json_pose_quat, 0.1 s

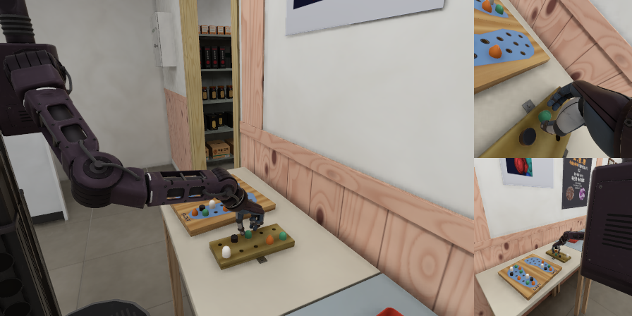R 481 -418 46, 0 0 -100, 100 10 0, 26, tips 12 20 105, 20 59 105, 6 59 106, -9 34 55, -18 33 50. Camera 100 -945 491, 52 79 -33, 83 -55 -2
{"arm": {"position": [0.481, -0.418, 0.046], "rotation": [0.001, -0.672, -0.741, 0.000], "gripper": 0.026, "thumb": [0.012, 0.020, 0.105], "index": [0.020, 0.059, 0.105], "middle": [0.006, 0.059, 0.106], "ring": [-0.009, 0.034, 0.055], "little": [-0.018, 0.033, 0.050]}}

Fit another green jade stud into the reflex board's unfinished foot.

{"arm": {"position": [0.481, -0.418, 0.036], "rotation": [0.001, -0.672, -0.740, 0.000], "gripper": 0.017, "thumb": [0.012, 0.026, 0.105], "index": [0.020, 0.055, 0.106], "middle": [0.006, 0.053, 0.106], "ring": [-0.009, 0.034, 0.054]}}
